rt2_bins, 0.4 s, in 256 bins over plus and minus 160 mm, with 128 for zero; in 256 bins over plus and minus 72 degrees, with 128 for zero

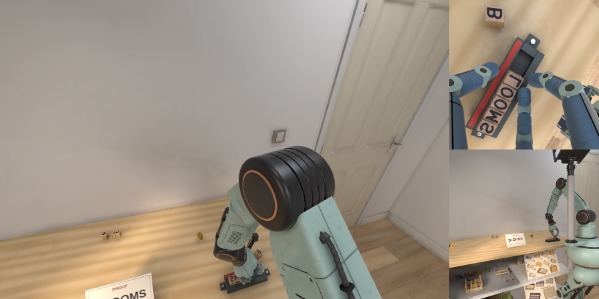R 362 -3 866, 3 -43 -90, -100 -7 0, 31, tips 0 -44 147, 12 7 147, -11 7 147. Base. Camera 61 188 1566, 86 -22 -46, -25 -97 0

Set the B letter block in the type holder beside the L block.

0 166 92 138 136 134 163 198 128 128 128 128 128 128 128 128 128 128 128 128
